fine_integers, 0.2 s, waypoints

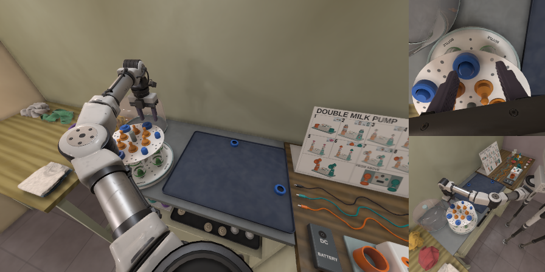R 854 245 216, 0 0 -100, -15 -99 0, 55. Base. Camera 254 -2 626, 75 -2 -66, -3 -100 0
85355,24542,21581,-31326,2355,-16,5479,0,0,0

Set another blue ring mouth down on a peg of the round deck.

85625,19634,22181,-31336,2358,-12,5479,-1,-3,0
